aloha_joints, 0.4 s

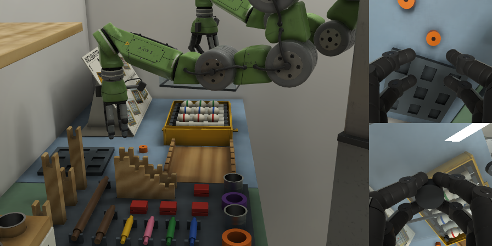R joints -10 16 76 23 116 152 -66, 582 -113 1050, 1 0 -100, -98 -21 0, 4, tips 19 -10 145, 18 10 145, -18 12 146, -18 -13 146. L joints 22 -15 84 37 49 -134 -2, 481 359 933, 0 0 -100, -87 49 0, 35, tips 19 25 147, 18 -26 146, -18 -25 146, -18 25 147. Torso joints 741. Base. Camera -457 1001 1363, 67 -65 -34, -70 -71 -2
[0.384, -0.268, 1.470, 0.644, 0.863, -2.334, -0.027, 0.28, 0.019, 0.025, 0.147, 0.018, -0.026, 0.146, -0.018, -0.025, 0.146, -0.018, 0.025, 0.147, -0.169, 0.277, 1.333, 0.394, 2.025, 2.656, -1.151, 0.04, 0.019, -0.010, 0.145, 0.018, 0.010, 0.145, -0.018, 0.012, 0.146, -0.018, -0.013, 0.146, 0.741, 0.000, 0.000, 0.000]

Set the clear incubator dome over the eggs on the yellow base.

[0.384, -0.253, 1.415, 0.718, 0.907, -2.396, 0.016, 0.28, 0.019, 0.026, 0.147, 0.018, -0.025, 0.146, -0.018, -0.025, 0.146, -0.018, 0.025, 0.147, -0.242, 0.255, 1.459, 0.311, 1.956, 2.738, -0.844, 0.00, 0.018, 0.001, 0.139, 0.018, -0.008, 0.137, -0.018, -0.007, 0.137, -0.018, 0.006, 0.137, 0.736, 0.000, 0.000, 0.000]
